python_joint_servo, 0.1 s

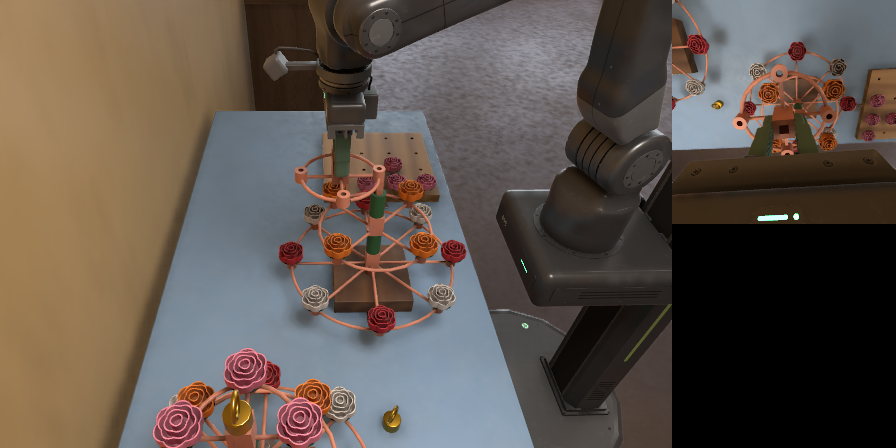R joints -18 26 80 0 74 16, 533 87 317, 0 1 -100, 3 -100 -1, 24. Torso joints 467. Base. Camera 571 662 727, -4 -73 -68, -100 4 2
arm.servo_j([-0.314, 0.448, 1.394, 0.007, 1.295, 0.280])
arm.gripper.move(0.024)
torso.move(0.467)
base.move(0.000, 0.000, 0.000)

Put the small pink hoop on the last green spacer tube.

arm.servo_j([-0.297, 0.334, 1.508, -0.001, 1.303, 0.285])
arm.gripper.move(0.021)
